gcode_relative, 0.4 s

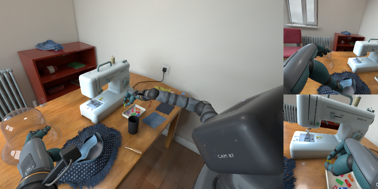R 615 -324 146, 41 27 -87, 87 -41 29, 2, tips 17 33 124, 16 56 126, 7 45 63, -10 43 56, -22 42 51. L 471 126 331, 39 -69 -61, -91 -19 -36, 96, tips 15 12 123, 21 -106 124, 4 -106 125, -13 -107 122, -28 -104 102. Camera 147 227 686, 45 -71 -54, -81 -58 7

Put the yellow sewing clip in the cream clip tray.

T1 G91 G1 X-5.6 Y-47.4 Z-48.2 A-1.1 B-1.9 C-2.1 S0.0
T2 G91 G1 X-0.1 Y-0.5 Z0.1
